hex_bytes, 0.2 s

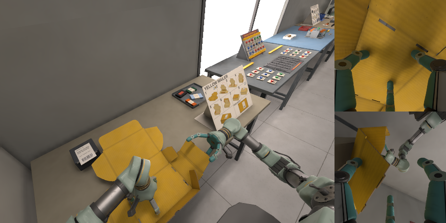R 105 568 388, -80 3 -60, -3 -100 -2, 133, tips 0 -76 146, 64 37 147, -64 37 147. L -124 687 254, 1 100 0, -99 1 -15, 104, tips 0 60 146, 51 -30 146, -53 -30 146. Base. Camera 703, -4 64 77, 100 6 0

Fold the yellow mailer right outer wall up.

7688349B87F181E80310880080080080080080080080080080080080080080080046580080080080780280C80E800801800800800
